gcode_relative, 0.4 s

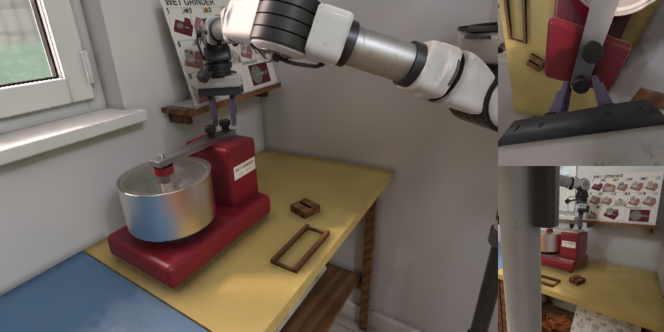R 793 -172 271, 1 0 -100, 99 17 1, 40. Base. Camera 447 638 498, 31 -87 -38, -95 -30 -8

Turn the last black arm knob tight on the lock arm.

G91 G1 X-0.3 Y-0.1 Z-0.1 A0.0 B0.0 C0.5 S17.5
